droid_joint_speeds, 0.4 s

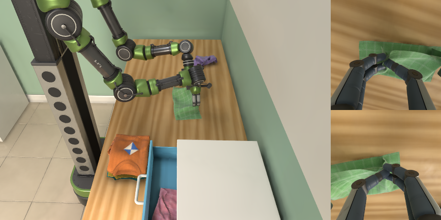R joints -15 21 77 35 -87 100, 593 -31 851, 9 -5 -99, 7 -100 6, 0, tips 0 0 141, 12 2 145, -12 3 144. L joints -7 12 91 35 -88 107, 563 109 860, 7 6 -100, 15 -99 -5, 0, tips 0 5 142, 12 -8 145, -12 -6 144. Torso joints 663. Base. Camera 472 -1086 1765, -3 74 -67, 100 3 -1

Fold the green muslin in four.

[0.07, 0.11, -0.18, 0.04, -0.10, -0.11, 1.00, 0.000, 0.000, 0.000, 0.000, 0.000, 0.000, 0.000, 0.000, 0.000, -0.05, 0.09, -0.13, -0.01, 0.02, 0.11, 1.00, 0.000, 0.000, 0.000, 0.000, 0.000, 0.000, 0.000, 0.000, 0.000, 0.000, 0.000, 0.000, 0.000]
